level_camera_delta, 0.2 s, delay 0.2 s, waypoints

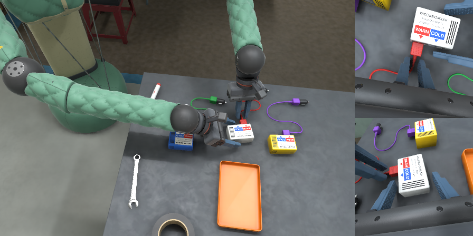R 192 806 447, 81 57 8, 10 0 -99, 75. L 230 805 524, 3 94 -34, -99 0 -10, 18. Camera 831, 0 85 53, 100 0 0

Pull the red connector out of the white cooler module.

R500503501500500500500 L500509497500501500500
